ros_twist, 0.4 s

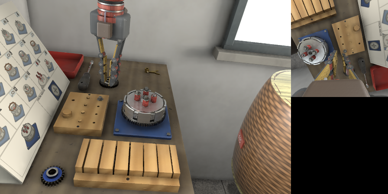R 618 -1 938, 0 0 -100, 100 -3 0, 16. Base. Camera 432 551 1256, 11 -83 -55, -97 -20 12

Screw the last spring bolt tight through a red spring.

twist: {linear: {x: 0.041, y: -0.010, z: -0.064}, angular: {x: 0.01, y: 0.01, z: 1.88}}
gripper: {position: 0.016}
cmd_vel: {linear: {x: 0.000, y: 0.000}, angular: {z: 0.000}}
